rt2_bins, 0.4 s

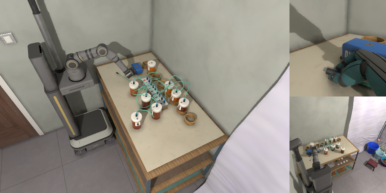R 535 27 19, -23 70 -68, 92 37 8, 0, tips 15 33 104, 14 52 107, 5 36 54. Base. Camera 58 -1353 1187, 30 61 -73, 90 -43 0

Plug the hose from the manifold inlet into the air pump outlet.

0 125 130 158 104 120 135 255 127 124 130 127 132 131 128 129 127 128 128 128
